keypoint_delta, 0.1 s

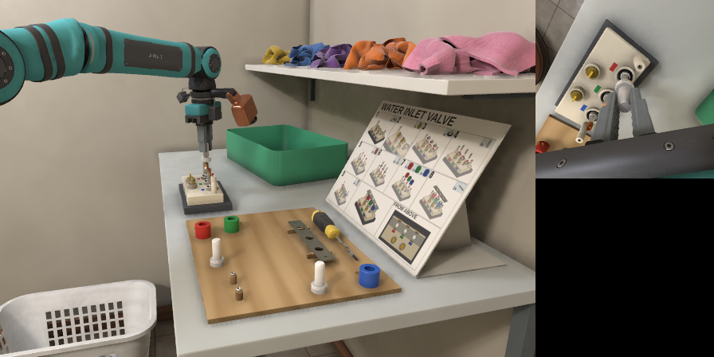R -173 239 1129, 0 100 0, 42 0 91, 15. Camera 376, 0 28 96, 100 1 0

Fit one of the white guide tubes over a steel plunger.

R500505500506500514494500487
